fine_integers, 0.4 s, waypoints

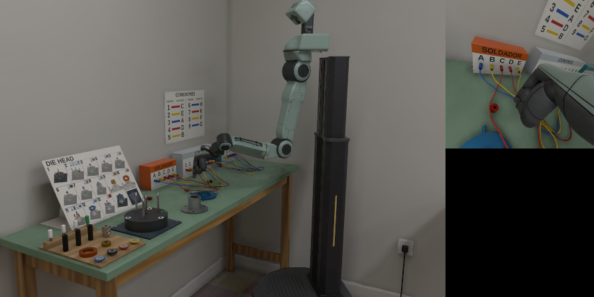R 609 72 78, 33 1 -94, 43 -89 14, 0, tips 27 52 97, 23 57 149, 8 53 90, -14 48 80. Base. Camera 557 2128 586, -4 -98 -18, -100 4 0
60935,7211,7779,29485,7022,5105,0,2705,5215,9690,2335,5680,14867,773,5261,8961,-1367,4847,7957,0,0,0

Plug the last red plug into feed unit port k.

60963,7249,7774,29484,7022,5104,7201,1967,-905,14838,1978,12503,14818,770,5236,8970,-1364,4847,7947,-5,0,0
